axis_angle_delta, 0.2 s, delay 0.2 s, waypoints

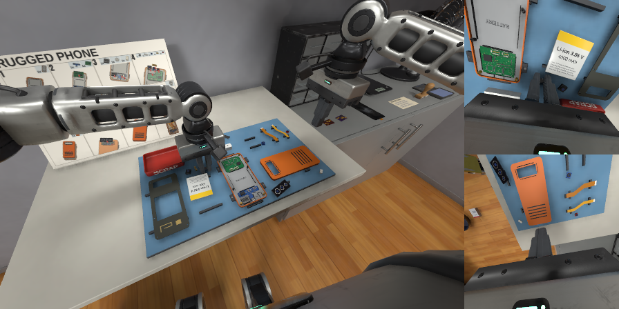R 407 -328 141, 0 0 -100, 99 15 0, 0. L 425 -23 23, 0 0 -100, -15 99 0, 9. Base. Head -15 47. Camera 117 -20 404, 65 -17 -74, -26 -97 0

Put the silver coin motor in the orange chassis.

right position: 0.1 0.0 0.0; gripper: 0.0
left position: -3.1 -3.0 3.1; rotation: -0.01 0.00 -1.00 15.0; gripper: 0.7
base: 0.0 0.0 0.0
head: -0.1 0.0
